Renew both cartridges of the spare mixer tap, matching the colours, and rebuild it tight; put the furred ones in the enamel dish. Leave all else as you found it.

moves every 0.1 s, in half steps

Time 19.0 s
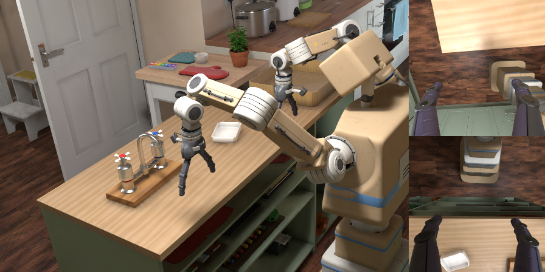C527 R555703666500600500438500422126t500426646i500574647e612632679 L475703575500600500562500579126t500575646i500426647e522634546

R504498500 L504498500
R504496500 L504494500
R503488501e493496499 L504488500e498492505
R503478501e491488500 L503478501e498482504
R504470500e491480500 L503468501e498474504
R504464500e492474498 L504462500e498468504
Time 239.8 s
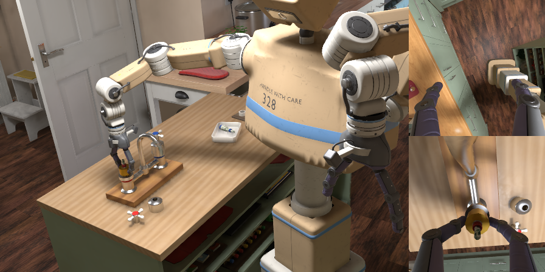C527 R406723639500600500579500439035t500474645i500526646e451630659 L557633430498600498440500580126t500575646i500426647e599567468

R506496499500388500500e496488493
R506496499501384502500
R506496499501384502500
R506496499502386499500
R506496499502388499500
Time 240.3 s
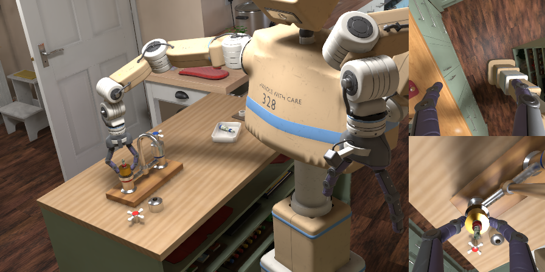C527 R406723639500600500593500537035t500474645i500526646e450628658 L557633430498600498440500580126t500575646i500426647e599567468

R507496501500386500500
R507496501500384500500
R507496501500384500500e495486491
R505496502500388500500
R505496502500402500500
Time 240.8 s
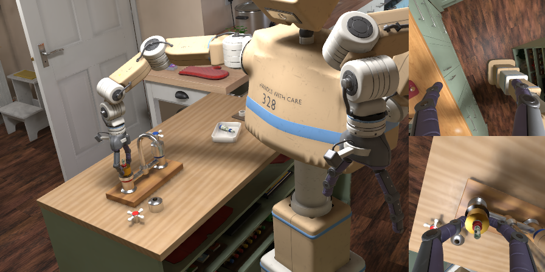C527 R406723638500600500515500599035t500474645i500526646e449625658 L557633430498600498440500580126t500575646i500426647e599567468

R505496502500424500500
R505496502500456500500
hold
R505496502500498500500
hold
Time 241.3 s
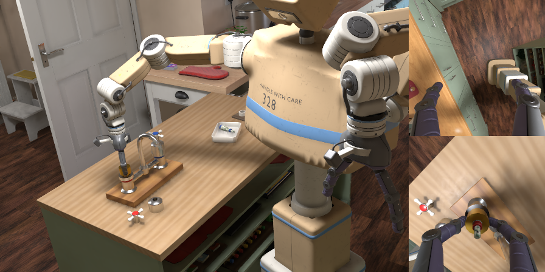C527 R406723638500600500479500598036t500474645i500526646e449624657 L557633430498600498440500580126t500575646i500426647e599567468

Rt500529487i500457478
Rt500511497i500484496
Rt500499500i500501500
Rt500497500i500503500
Rt500497500i500503500
hold
Rt500499500
Rt500499500i500501500
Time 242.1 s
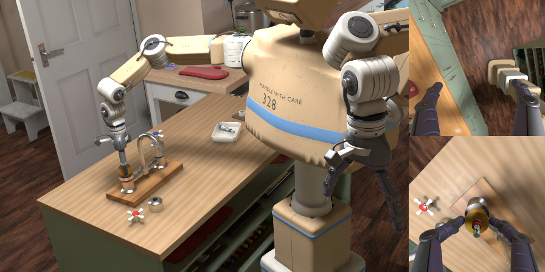C527 R406723639500600500479500598043t500470645i500530646e449624658 L557633430498600498440500580126t500575646i500426647e599567468

R502496499500504500500t500498500i500502500
R502496499500528500500
R504496500501558502500
R504496502501586502500t500499501
R503496501500604500500
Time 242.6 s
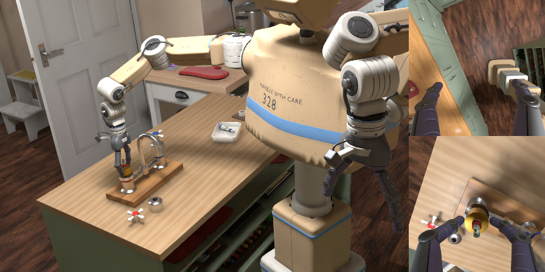C527 R406723639500600500528500596047t500468646i500532646e450625658 L557633430498600498440500580126t500575646i500426647e599567468

R503498501500612500500
R502498499500612500500
R503496498500614500500
R504496500500612500500
R503496501500612500500
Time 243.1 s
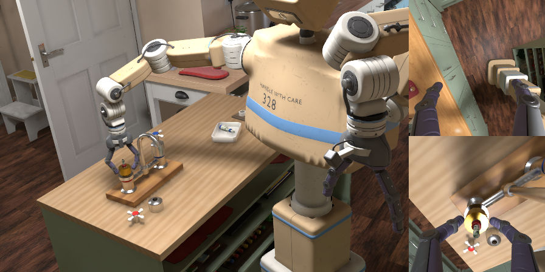C527 R406723639500600500597500526048t500468646i500532646e450628659 L557633430498600498440500580126t500575646i500426647e599567468

R503496501500614500500e499504494
R504496500500616500500
R504496500500614500500
R503498501500614500500
R503498501501614502500
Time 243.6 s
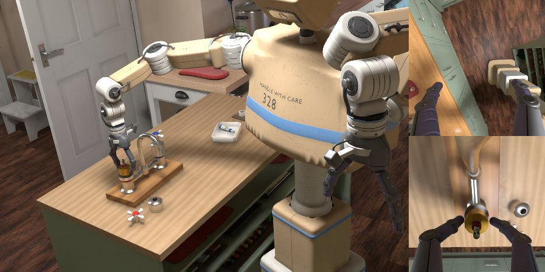C527 R406723639500600500570500428048t500468646i500532646e450630659 L557633430498600498440500580126t500575646i500426647e599567468

R504496500500616500500
R504496500500614500500
R502496499500612500500
R503498501500612500500
R504498500498616501500
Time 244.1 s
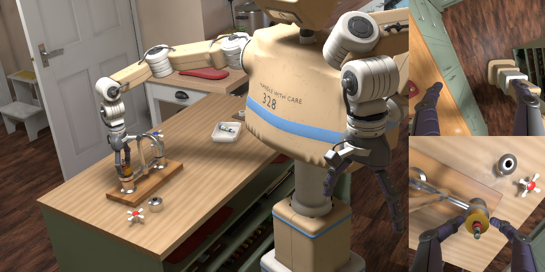C527 R406723639500600500473500404048t500468646i500532646e451633659 L557633430498600498440500580126t500575646i500426647e599567468

R504496500500614500500e501502497
R503496501500614500500
R502496499500614500500
R503496498500614500500
R504496500500612500500
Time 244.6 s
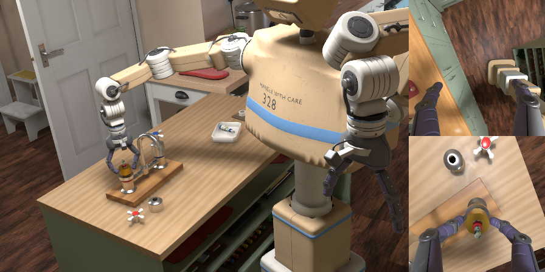C527 R406723639500600500403500475048t500468646i500532646e451635659 L557633430498600498440500580126t500575646i500426647e599567468

R503498501501596502500
R503498501501576502500
R504496500500544500500
hold
hold
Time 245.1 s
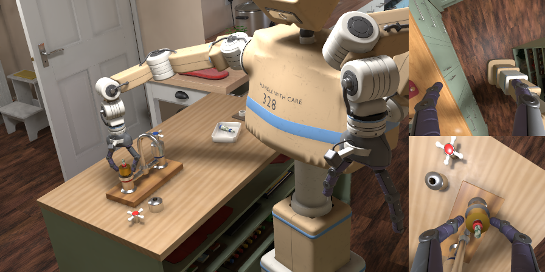C527 R406723639500600500402500521048t500468646i500532646e452636659 L557633430498600498440500580126t500575646i500426647e599567468

hold
Rt500505500i500495500
hold
Rt500505500
Rt500505500i500501500
Rt500501500i500499500
Rt500515495i500478493
Rt500529487i500457480
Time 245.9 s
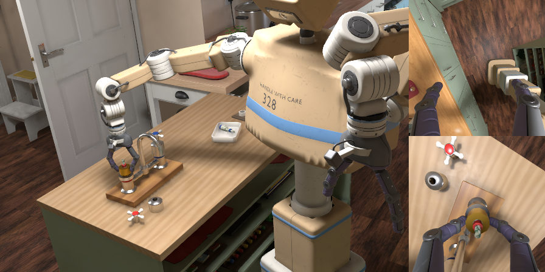C527 R406723639500600500402500520036t500474646i500527646e452636659 L557633430498600498440500580126t500575646i500426647e599567468

Rt500539479i500447466
R503496501500486500500i500448467
R503496501500458500500i500447467
R503496501500428500500
R503496501500402500500
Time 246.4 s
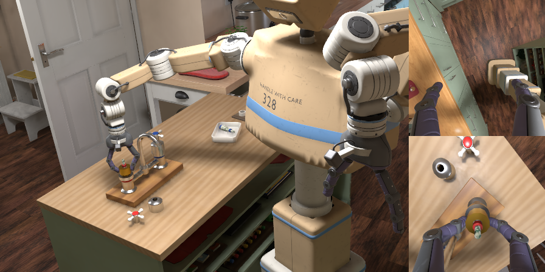C527 R406723639500600500401500483034t500476645i500526646e451636659 L557633430498600498440500580126t500575646i500426647e599567468

R503496498500390500500
R503496498500384500500e498488497
R503496498500384500500
R503494498500386500500
R503494498500388500500
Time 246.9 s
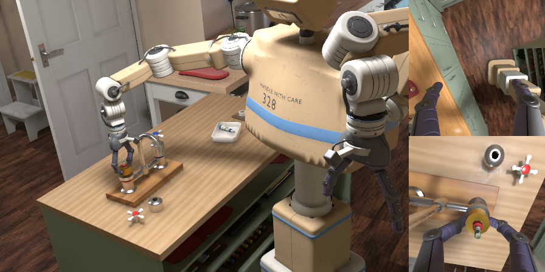C527 R406723639500600500465500406034t500476645i500526646e451633660 L557633430498600498440500580126t500575646i500426647e599567468

R503496498500386500500
R505496497500384500500
R505496497500384500500
R506496499500386500500e491486492
R506496499502386499500
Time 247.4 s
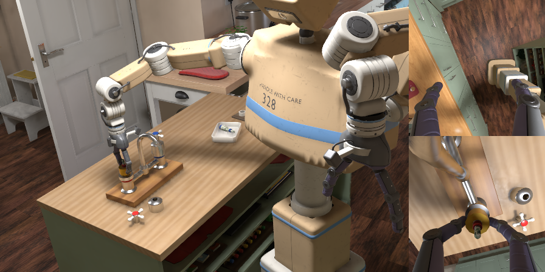C527 R406723639500600500563500422034t500475645i500526646e451631659 L557633430499600498440500580126t500575646i500426647e599567468

R506496499502384499500
R506496499500384500500
R506496499500386500500
R507496501500384500500
R507496501500384500500
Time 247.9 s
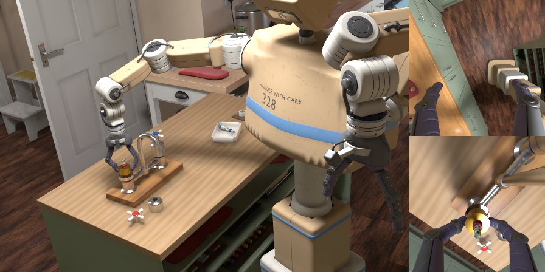C527 R406723639500600500599500516034t500475645i500526646e450628659 L557633430498600498440500580126t500575646i500426647e599567468

R507496501500386500500
R507496501501384502500
R507496501501384502500
R505496502502388499500
R505496502502386499500
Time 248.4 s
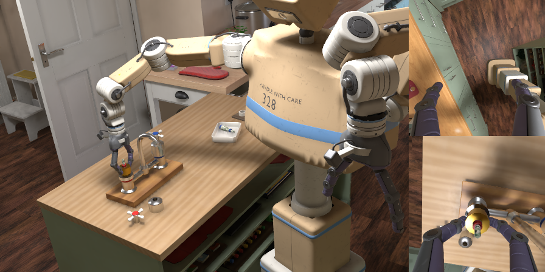C527 R406723638500600500535500594034t500475645i500526646e450626658 L557633430498600498440500580126t500575646i500426647e599567468

R505496502500396500500e495488491
R505496502500412500500
R505496502500440500500
R504496502500472500500
hold
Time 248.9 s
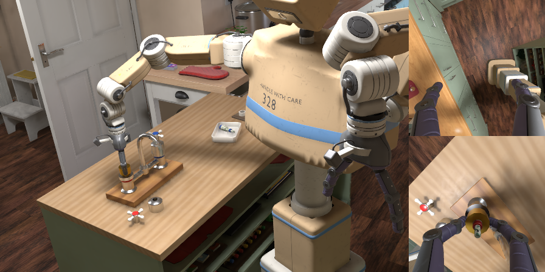C527 R406723638500600500479500598034t500475645i500526646e449624658 L557633430498600498440500580126t500575646i500426647e599567468

hold
Rt500530487i500457479
Rt500511497i500484496
Rt500499500i500501500
Rt500497500i500503500
Rt500496500i500504500
hold
Ri500501500
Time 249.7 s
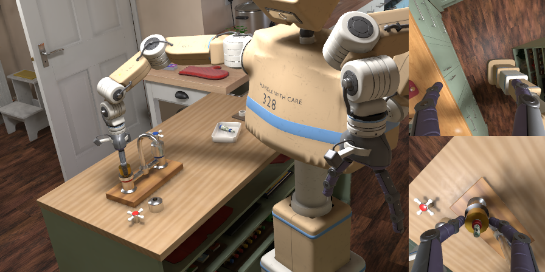C527 R406723639500600500479500598044t500470646i500531646e449624658 L557633430498600498440500580126t500575646i500426647e599567468

Rt500499500i500501500
R503496498500504500500t500498500
R504496500500528500500
R503496501500558500500
R503496501501586502500t500499500i500501500
R503496501501606502500
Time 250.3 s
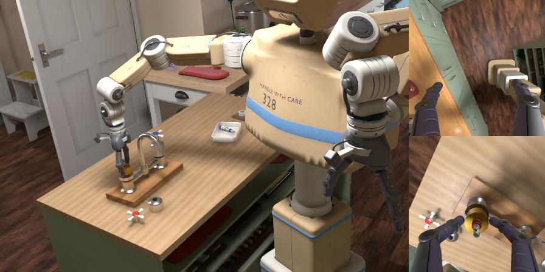C527 R406723639500600500517500599046t500468646i500531646e449625658 L557633430498600498440500580126t500575646i500426647e599567468

R503496498498612501500
R503496498498612501500
R503498501500614500500
R503498501500614500500
R503496498500614500500e499504494
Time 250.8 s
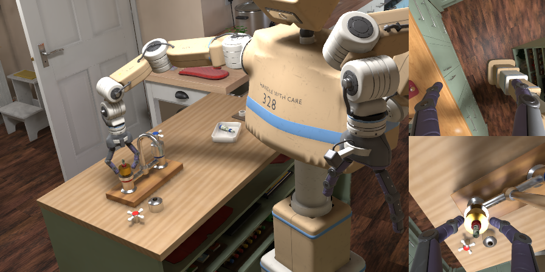C527 R406723639500600500594500535047t500468646i500532646e450628659 L557633430498600498440500580126t500575646i500426647e599567468

R503496501500614500500
R503496501500616500500
R504496500500614500500
R504496500500616500500
R503498501500614500500
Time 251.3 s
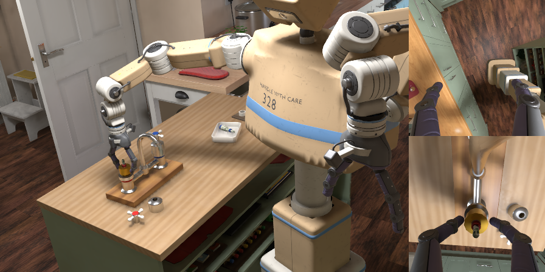C527 R406723639500600500577500436047t500468646i500532646e450630659 L557633430498600498440500580126t500575646i500426647e599567468

R503498501500614500500
R502496499498614501500
R504496500498614501500
R505496502500616500500
R504496500500616500500e496506493
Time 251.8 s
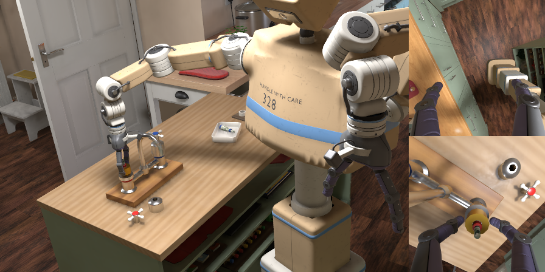C527 R406723639500600500483500401047t500468646i500532646e451633660 L557633430498600498440500580126t500575646i500426647e599567468

R502498499500614500500
R502496499500614500500
R504496500500614500500
R504496500500614500500
R503498501498610501500
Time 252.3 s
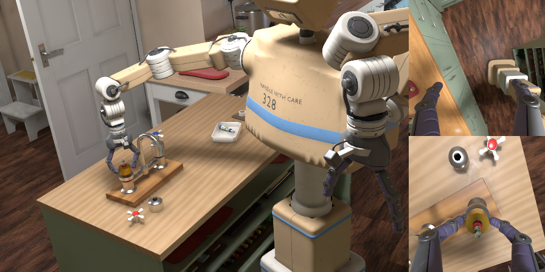C527 R406723639500600500406500466047t500468646i500532646e451635659 L557633430498600498440500580126t500575646i500426647e599567468

R503498501500596500500
R504496500500576500500
R503496498501542502500
R503496501501516502500
hold
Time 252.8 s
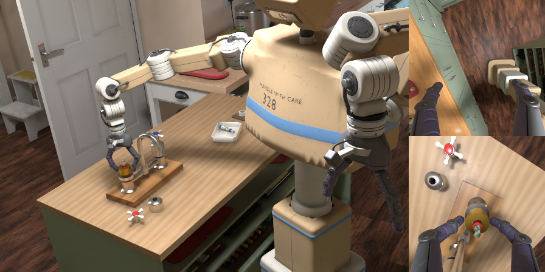C527 R406723639500600501402500521047t500468646i500532646e452636659 L557633430498600498440500580126t500575646i500426647e599567468

hold
Rt500504500i500496500
hold
Rt500504500i500496500
Rt500504500i500496500
Rt500504500i500496500
Rt500506499i500491498
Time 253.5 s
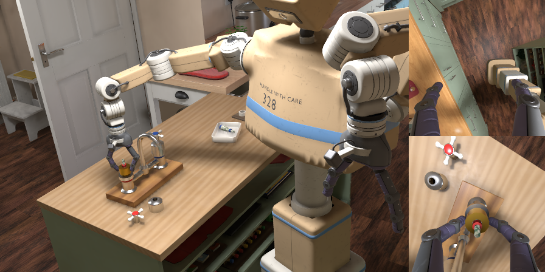C527 R406723639500600500402500521037t500473646i500527646e452636659 L557633430498600498440500580126t500575646i500426647e599567468

Rt500521492i500469488
Rt500534483i500452473
R504498500500484500500t500538480i500448467
R504496500500456500500t500538480i500448467e495490496
R504496500500426500500
R504496500500400500500
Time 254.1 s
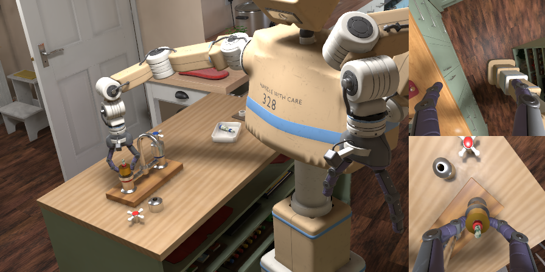C527 R406723639500600500402500481034t500475645i500526646e451635660 L557633430498600498440500580126t500575646i500426647e599567468

R503496498500388500500
R503494498500386500500
R503494498500382500500
R503496498502384499500
R503496498502380499500
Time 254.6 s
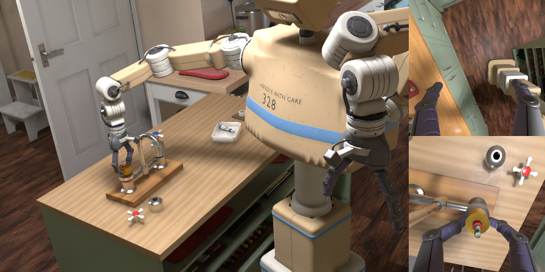C527 R406723639500600500469500405034t500475645i500526646e451633660 L557633430498600498440500580126t500575646i500426647e599567468

R505496497500384500500
R506494499500382500500
R506496499500382500500e493486492
R506496499502384499500
R506494499503380501500
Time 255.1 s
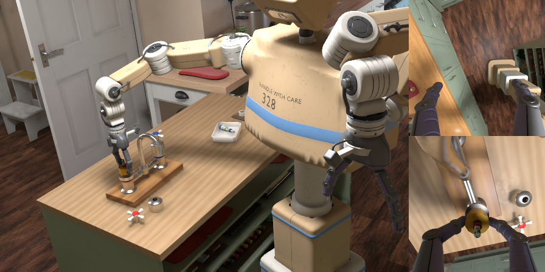C527 R406723639500600500569500427034t500475645i500526646e451630659 L557633430498600498440500580126t500575646i500426647e599567468

R506496499501380502500
R506496499500384500500
R507496501502382499500
R507496501503384501500
R507496501500382500500
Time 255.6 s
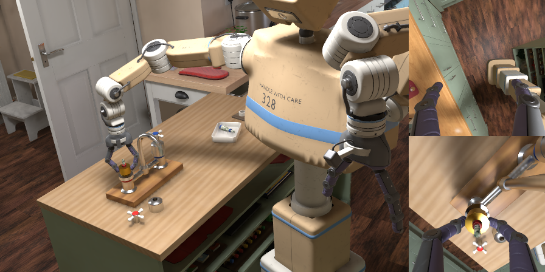C527 R406723638500600500596500526034t500475645i500526646e450628659 L557633430498600498440500580126t500575646i500426647e599567468

R505496502500384500500
R505496502500384500500
R505496502501384502500e493484492
R505496502501382502500
R505496502500384500500
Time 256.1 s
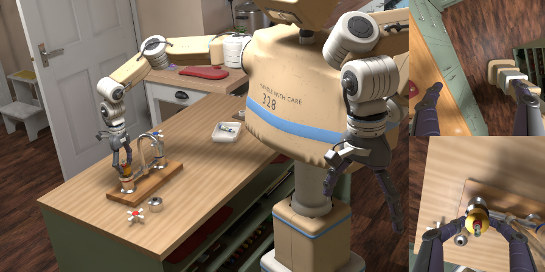C527 R406723638500600500524500597034t500475645i500526646e450625658 L557633430498600498440500580126t500575646i500426647e599567468

R505492502500402500500
R504488502500430500500
R503488501500462500500
hold
hold
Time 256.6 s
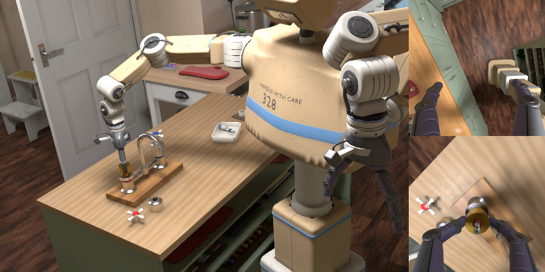C527 R406721639500600500479500598034t500475645i500526646e449623658 L557633430498600498440500580126t500575646i500426647e599567468

hold
R503486501t500534483i500451471
R504476500t500532486i500454475
R504466500t500530487i500456477
R503458501t500529488i500458479
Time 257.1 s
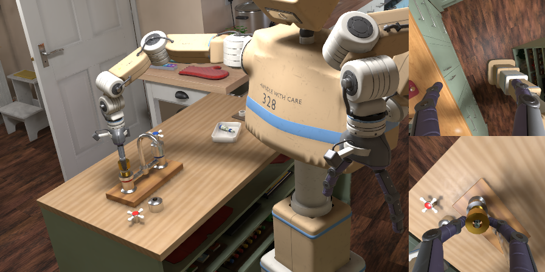C527 R406716639500600500479500598034t500475645i500526646e450621659 L557633430498600498440500580126t500575646i500426647e599567468

R503446501t500528488i500459479
R504442500t500528489i500460480
R503450498t500527489i500460481
R504464500i500461481
R503480501
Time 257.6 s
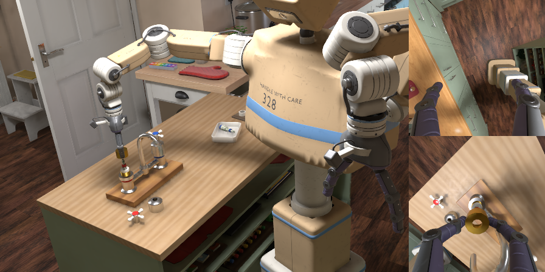C527 R407705639500600500479500598035t500475645i500526646e451617662 L557633430498600498440500580126t500575646i500426647e599567468

hold
Ri500461482
hold
R504494500
R510482497500506500500
R517476493500514500500t500526490
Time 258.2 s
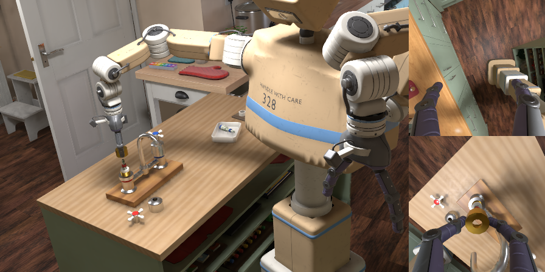C527 R407704638500600500481500598035t500475645i500526646e451616662 L557633430498600498440500580126t500575646i500426647e599567468

R538494478500522500500
R561520466501530502500
R578538458500534500500
R585546454500536500500
R586552453500536500500
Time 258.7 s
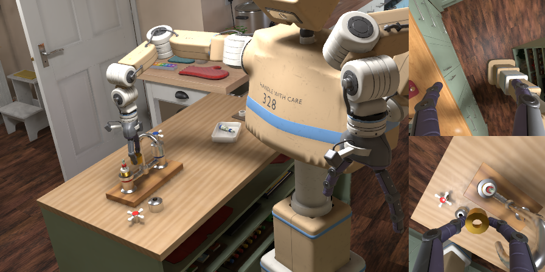C527 R422710630500600501508499600035t500474645i500526646e454619667 L557633430498600498440500580126t500575646i500426647e599567468

R589554450497536499500
R587550451497536499500e485516478
R587552451497538499500
R581560456500538500500
R574570460499540498500
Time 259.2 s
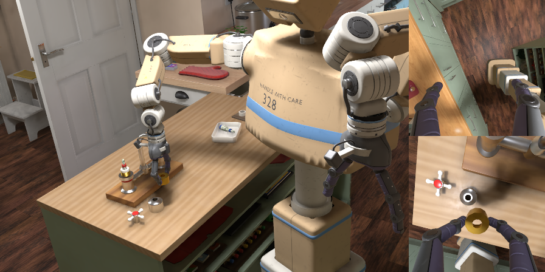C527 R444726617499600501540499592035t500474645i500526646e451625661 L557633430498600499440500580126t500575646i500426647e599567468

R558582469497540499500
R536584482498536501500
R518570492500526500500
R508550498500516500500
R503534501498508501500
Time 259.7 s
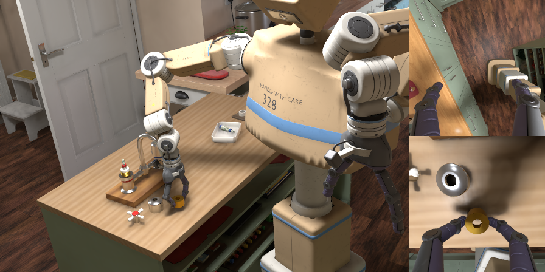C527 R453746612500600501564499577035t500474645i500526646e449637651 L557633430498600498440500580126t500575646i500426647e599567468

R501524502
R501510502
R501502502
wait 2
Rt500520493i500470488
Rt500507498i500489497
Rt500499500i500501500
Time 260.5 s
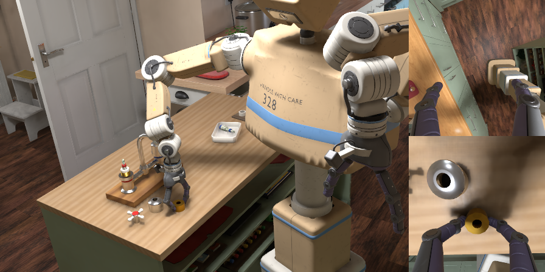C527 R453749612500600500564500577036t500473645i500526646e449639650 L557633430498600499440500580126t500575646i500426647e599567468

Rt500497500i500503500
Rt500496500i500504500
Rt500494500i500506500
hold
Ri500503500
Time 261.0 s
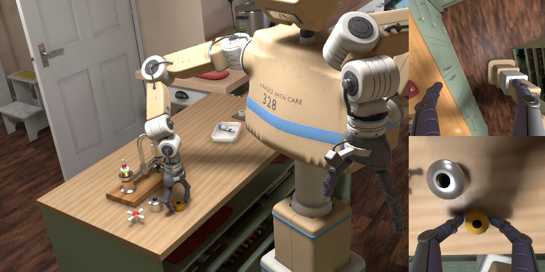C527 R453749612500600500564500577050t500467646i500533646e449639650 L557633430498600499440500580126t500575646i500426647e599567468

R503494501
R501484502
R500470500
R497452499500498500500e496472505
R489442497500494500500e494462506
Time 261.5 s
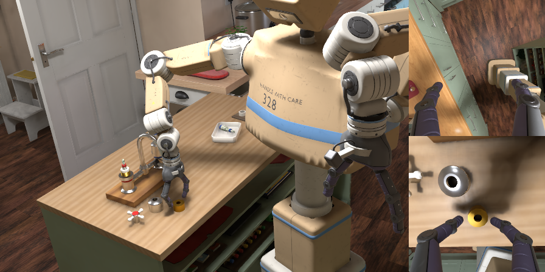C527 R452742612499600500563500577050t500466646i500533646e449636652 L557633430498600498440500580126t500575646i500426647e599567468

R471444493500490500500
R454452492502490499500
R443456505502490499500
R440456520500488500500
R438452540500486500500
